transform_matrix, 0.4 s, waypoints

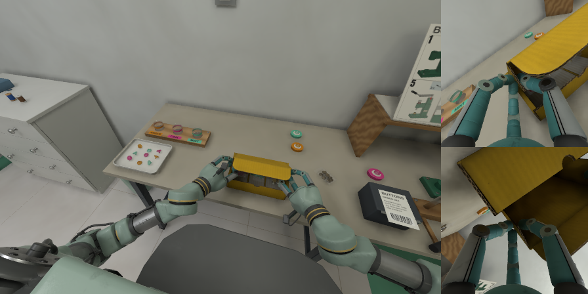R 509 -106 99, 89 39 -23, 2 48 88, 10, tips 0 -11 146, 13 9 147, -12 2 146. L 508 97 98, 90 -37 -23, -36 -93 8, 2, tips 0 11 146, 6 -5 146, -5 -5 146. Base. Head 16 45. Camera 102 22 596, 68 20 -71, 28 -96 0
right matrix: -0.455 0.023 0.890 0.509 0.788 0.476 0.391 -0.106 -0.414 0.879 -0.235 0.099; gripper: 0.010; thumb: 0.000 -0.011 0.146; index: 0.013 0.009 0.147; middle: -0.012 0.002 0.146
left matrix: 0.246 -0.362 0.899 0.508 -0.016 -0.929 -0.370 0.097 0.969 0.076 -0.234 0.098; gripper: 0.002; thumb: 0.000 0.011 0.146; index: 0.006 -0.005 0.146; middle: -0.005 -0.005 0.146
base: 0.000 0.000 0.000
head: 0.280 0.785

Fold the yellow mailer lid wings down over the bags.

right matrix: -0.452 0.032 0.891 0.483 0.787 0.485 0.382 -0.111 -0.420 0.874 -0.244 0.102; gripper: 0.029; thumb: 0.000 -0.024 0.147; index: 0.019 0.011 0.146; middle: -0.018 0.010 0.147
left matrix: 0.247 -0.368 0.896 0.507 -0.014 -0.926 -0.377 0.097 0.969 0.081 -0.234 0.098; thumb: 0.000 -0.002 0.139; index: -0.011 0.006 0.134; middle: 0.010 0.006 0.135
head: 0.282 0.786
